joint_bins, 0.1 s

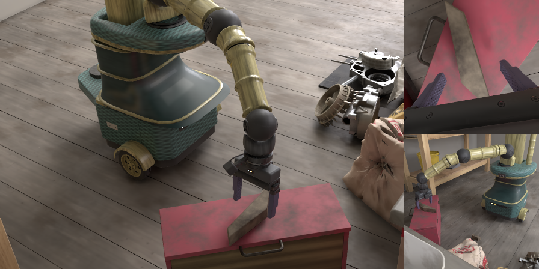R joints 24 83 -25 40 20 55 58, 635 -387 318, -1 -17 -99, -100 9 -1, 99. Torso joints 240. Camera 1275 -1307 1330, -53 62 -58, 79 60 -8

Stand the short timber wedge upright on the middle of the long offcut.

121 117 129 150 129 119 127 255 128
